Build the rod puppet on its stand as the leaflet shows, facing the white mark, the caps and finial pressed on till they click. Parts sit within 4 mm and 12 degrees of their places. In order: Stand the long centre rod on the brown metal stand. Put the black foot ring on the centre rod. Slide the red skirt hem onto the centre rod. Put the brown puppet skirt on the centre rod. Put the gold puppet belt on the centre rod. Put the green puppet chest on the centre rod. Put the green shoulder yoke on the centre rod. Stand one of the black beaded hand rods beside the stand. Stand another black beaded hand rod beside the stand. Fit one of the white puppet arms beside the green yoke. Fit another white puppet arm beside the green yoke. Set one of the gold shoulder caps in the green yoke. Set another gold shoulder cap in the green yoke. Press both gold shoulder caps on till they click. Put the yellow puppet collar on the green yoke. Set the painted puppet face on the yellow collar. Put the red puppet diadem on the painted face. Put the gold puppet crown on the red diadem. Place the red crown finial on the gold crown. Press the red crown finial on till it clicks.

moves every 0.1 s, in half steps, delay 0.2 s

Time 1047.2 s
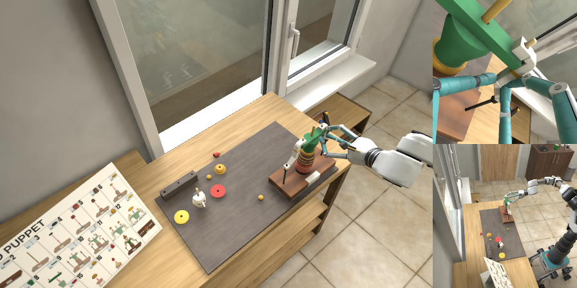C550 R579694414467544583579465550005t500481698i504502700m497502700e682667311

Rt500495501i517510500m483509500
Rt500494502m483508502
Ri511506501m489506501
Rt500499500i503502500m497502500
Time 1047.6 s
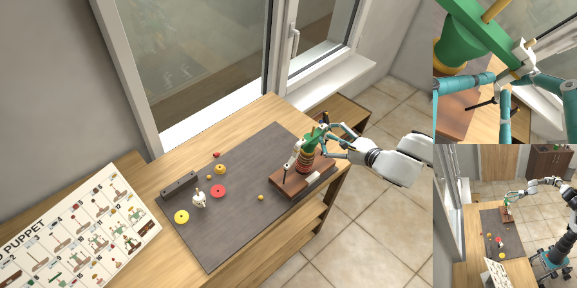C550 R579694414467544583579465550031t500476699i518510699m482510699e682667311

hold
R504494491
R514484476
R529466464
R541438463e518504443
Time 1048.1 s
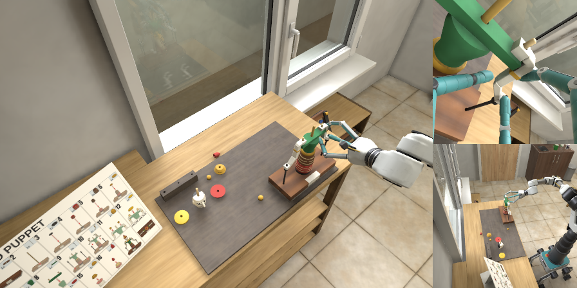C550 R580694414467544583579465550036t500475699i522513699m479512699e683667310

R535406468e515496459
R508374474e502484504
R473362475492504504500e484468561
R445378474475516520500e465450608
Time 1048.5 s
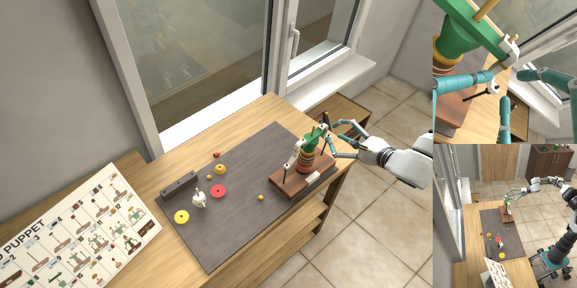C550 R585685408467544583580465550036t500475699i522513699m479512699e685667304

R434408473455530535500e452432631
R429438473444542545500e440416635
R428458472439548549500
R424474469438554548500
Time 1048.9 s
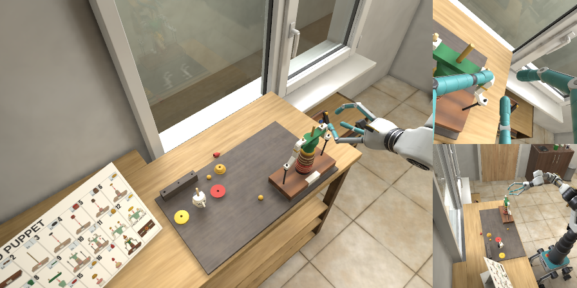C550 R578667405469552579587482546036t500475699i522513699m479512699e678657323

R424484469439558546500
R424492469439562541500
R425498472441566538500
R427502473442570534500
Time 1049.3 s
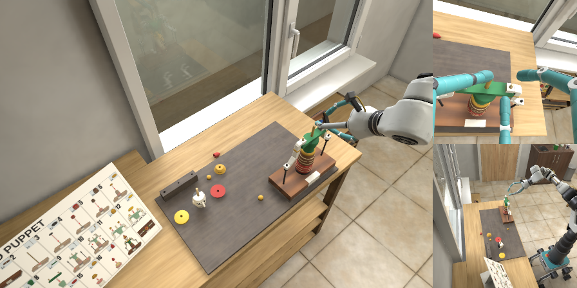C550 R567664400474570566597518519036t500475699i522513699m479512699e666641341

R430506476443572532500
R433508475445574529500e419438550
R436514477447576525500
R438516478449580519500
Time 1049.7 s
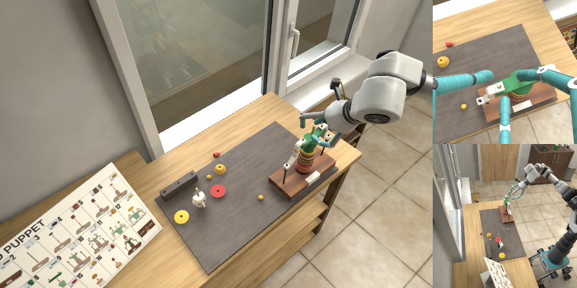C550 R556666395481585549590535474036t500475699i522513699m479512699e652629352

R439522479450582515500
R439526479452582511500
R441532480455584506500
R441538480456584502500e416480529
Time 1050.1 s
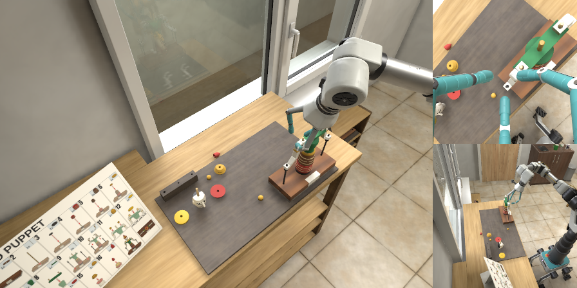C550 R547670391488594532569532434036t500475699i522513699m479512699e641622357

R438548478461582498500e415488528
R433566478464574496500
R429590473474558495500
R430620471483536496500
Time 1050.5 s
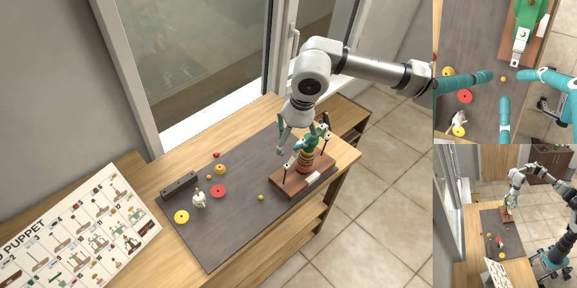C550 R537677386497600509525510404036t500475699i522513699m479512699e624619363

R438644471
R450656474e457550517
R465654480e467550514
R477638485
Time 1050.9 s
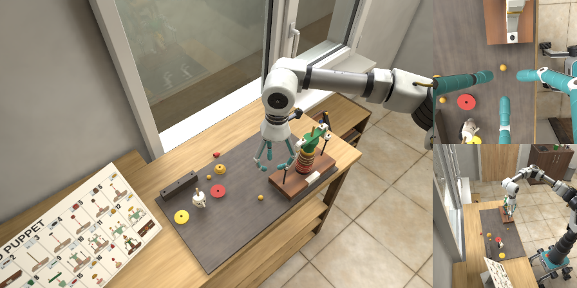C550 R527697382501600500505500400036t500475699i522513699m479512699e613625367

R488618490
R493592493
R498566496
R499538497
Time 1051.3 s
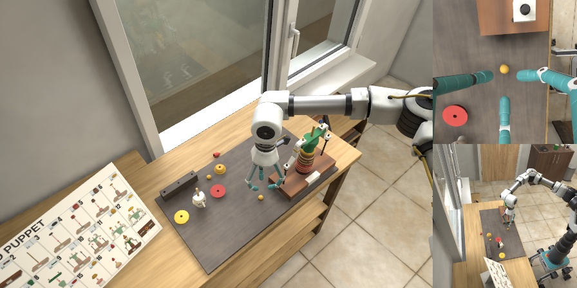C550 R523719380501600499505499400036t500475699i522513699m479512699e609631368

hold
hold
hold
hold
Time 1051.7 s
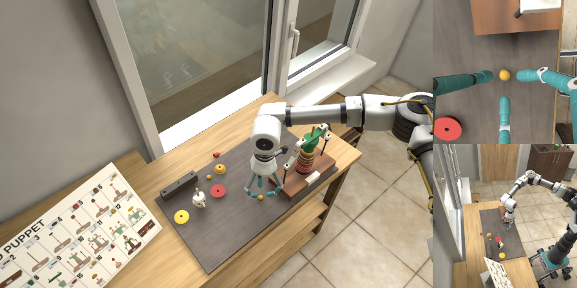C550 R522726380500600499505499400036t500475699i522513699m479512699e609633369

hold
hold
R501496496
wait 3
R499512497t500501500m501499500
R499526497t500505500i496498500m504498500
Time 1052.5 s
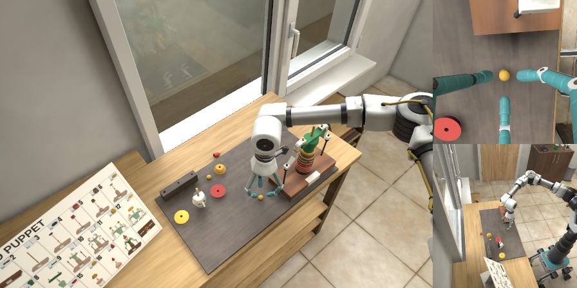C550 R523726380500600500505500400036t500475699i522513699m479512699e609633369

R499540497m504498500
R499544497t500501500i500500501m501500500
R501540496t500505498i494496498m506496498
R501530496t500501500i499499500m501499500
